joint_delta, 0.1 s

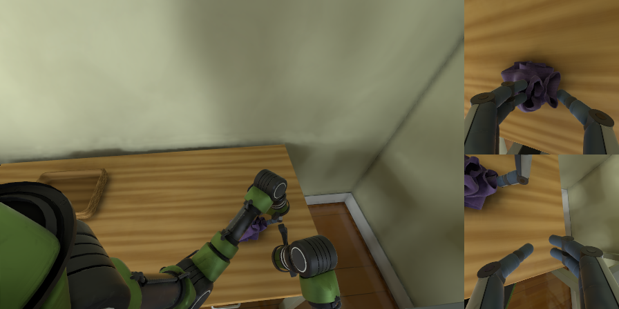R joints -31 -11 133 14 -104 89, 400 -70 855, 49 -22 -84, 40 -81 44, 25, tips 0 -21 145, 12 20 147, -12 21 147. L joints -22 11 102 16 -99 132, 491 61 809, -7 32 -95, 26 -91 -32, 46, tips 0 32 146, 12 -31 147, -12 -31 147. Torso joints 560. Base. Head 21 47. Camera 107 28 1566, 64 24 -73, 36 -93 0

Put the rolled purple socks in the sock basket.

R499500500500500501499t500500500i500500500m500501499 L566460567589505467501t500500500i500499500m500499500 B500500500 E500501
